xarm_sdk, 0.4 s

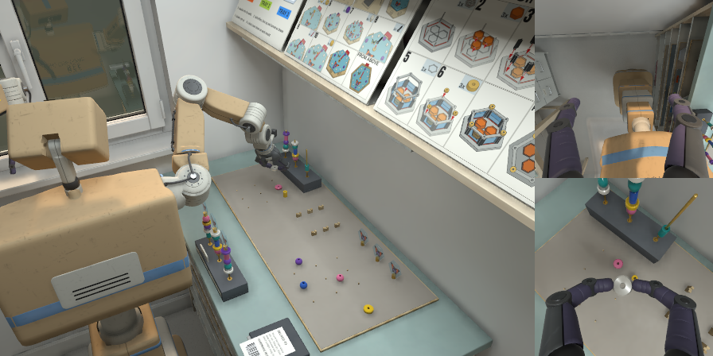R 283 -643 135, 33 -39 -86, -77 -64 -1, 23, tips 0 -22 130, 0 18 131. L 397 97 320, 0 0 -100, 0 -100 0, 126, tips 0 75 146, 0 -74 147. Base. Camera -953 -87 1001, 77 -32 -56, -42 -91 -5
right.set_servo_cartesian([282.8, -643.2, 134.6, -179.6, -30.7, -50.2])
right.set_gripper_position(156)
right.move_thumb(0.0, -21.6, 129.8)
right.move_index(0.0, 18.2, 130.9)
left.set_servo_cartesian([397.2, 97.4, 320.3, -179.8, 0.1, 0.0])
left.set_gripper_position(850)
left.move_thumb(0.0, 74.6, 146.0)
left.move_index(0.0, -74.1, 146.5)
base.move(0.0, 0.0, 0.0)

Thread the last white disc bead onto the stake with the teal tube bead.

right.set_servo_cartesian([279.6, -711.0, 174.2, -180.1, -30.7, -65.7])
right.set_gripper_position(56)
right.move_thumb(0.0, -20.6, 129.8)
right.move_index(0.0, 15.1, 128.9)
left.set_servo_cartesian([397.4, 97.6, 320.2, -179.8, 0.1, 0.0])
